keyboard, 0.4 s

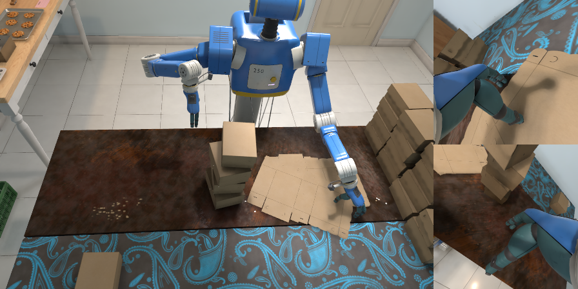R -50 961 945, -2 93 37, 6 37 -93, 96, tips 15 -12 123, 21 106 124, 4 106 125. L 636 1162 594, -4 100 3, -76 -4 65, 83, tips 15 3 124, 21 -96 126, 4 -96 125. Base. Camera 1179, 4 78 62, 100 -5 0

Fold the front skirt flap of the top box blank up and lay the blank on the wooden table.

L> a4 r1 w2 x17 thumb 0 -14 1 index 0 9 1 middle 0 6 0
